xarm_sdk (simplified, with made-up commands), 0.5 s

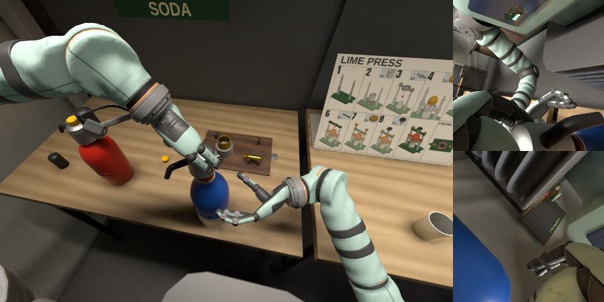R 332 57 174, 25 97 0, -97 25 0, 81, tips 13 -10 103, 17 85 105, 3 89 105. L 343 119 271, 27 -15 -95, 49 87 0, 44, tips 12 -9 104, 18 -66 105, 3 -65 105. Base. Head 12 43. Camera 151 18 558, 60 15 -78, 21 -98 -3
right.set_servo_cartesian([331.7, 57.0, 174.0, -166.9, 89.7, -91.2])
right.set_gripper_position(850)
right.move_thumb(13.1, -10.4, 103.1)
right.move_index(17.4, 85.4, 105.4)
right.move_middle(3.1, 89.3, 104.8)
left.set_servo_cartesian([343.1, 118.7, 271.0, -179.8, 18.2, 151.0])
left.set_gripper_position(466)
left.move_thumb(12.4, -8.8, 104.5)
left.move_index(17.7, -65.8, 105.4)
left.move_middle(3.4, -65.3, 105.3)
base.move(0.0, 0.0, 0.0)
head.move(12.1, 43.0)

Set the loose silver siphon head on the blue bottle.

right.set_servo_cartesian([337.7, 82.9, 173.5, -31.9, 89.5, 43.8])
right.move_thumb(13.2, -10.6, 103.1)
right.move_index(17.7, 88.8, 103.7)
right.move_middle(3.1, 89.5, 104.7)
left.set_servo_cartesian([342.9, 118.8, 271.6, -179.8, 18.3, 151.0])
left.set_gripper_position(309)
left.move_thumb(13.9, -42.8, 95.6)
left.move_index(17.0, -43.9, 100.2)
left.move_middle(3.5, -53.0, 101.9)
base.move(0.0, -0.1, 0.0)
head.move(11.9, 43.1)
